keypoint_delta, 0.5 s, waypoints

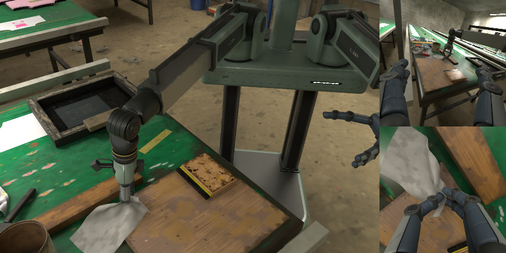R -171 691 599, -9 100 -1, -11 0 99, 0, tips 0 -6 146, 12 7 148, -12 6 147. L 374 508 633, -98 10 -18, -20 -19 96, 126, tips 0 75 145, 12 -74 147, -12 -74 147. Camera 747, 0 60 80, 100 0 0

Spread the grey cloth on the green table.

R444481574488495472496501472t500513493i500488494m500490496 L500499500
